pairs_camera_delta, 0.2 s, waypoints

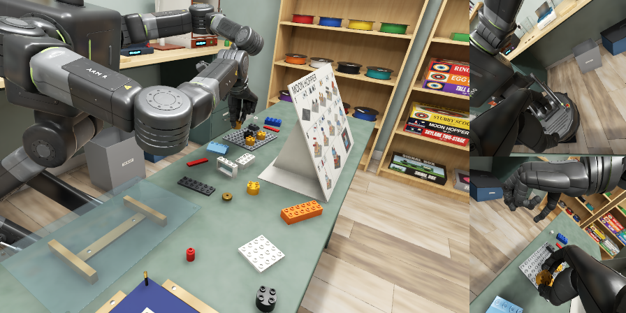R 6 -113 880, -9 87 48, 41 -41 82, 24, tips 15 26 124, 24 65 125, 6 65 125, -10 42 56, -22 42 51. L -69 -217 979, -8 87 48, 98 16 -13, 46, tips 15 -16 124, 24 -77 125, 6 -77 125, -10 -40 66, -22 -40 59. Base. Camera 1173, 8 -87 -49

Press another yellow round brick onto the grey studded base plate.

R: position x=+1 y=-7 z=+39 rotation rx=+0.6 ry=-0.2 rz=-0.5 grip=-15 thumb thumb_x=+2 thumb_y=+23 thumb_z=-8 index index_x=-2 index_y=-12 index_z=-4 middle middle_x=+0 middle_y=-11 middle_z=-5 ring ring_x=+0 ring_y=+0 ring_z=+0 little little_x=+1 little_y=+0 little_z=+0 | L: position x=+0 y=+0 z=+0 grip=+1 thumb thumb_x=+0 thumb_y=+0 thumb_z=+0 index index_x=+0 index_y=+0 index_z=+0 middle middle_x=+0 middle_y=-1 middle_z=+0 ring ring_x=+0 ring_y=+0 ring_z=+0 little little_x=+0 little_y=+0 little_z=-1 | base forward=+0 left=+0 turn_left=+0.0
